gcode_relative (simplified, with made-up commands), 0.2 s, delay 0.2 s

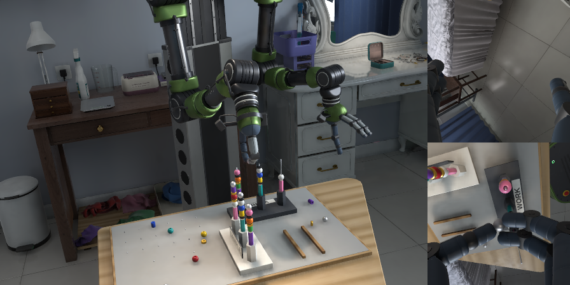R 507 -275 178, 1 0 -100, -87 49 -1, 3, tips 0 -11 128, 12 12 131, -12 5 129. L 438 224 68, 66 0 -76, -75 6 -65, 126, tips 0 75 145, 12 -74 147, -12 -74 147. Base. Camera 1346 -957 670, -77 52 -37, 59 81 -9

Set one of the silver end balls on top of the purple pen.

T1 G91 G1 X-0.5 Y-0.7 Z0.0 A0.0 B0.0 C0.0 S0.0
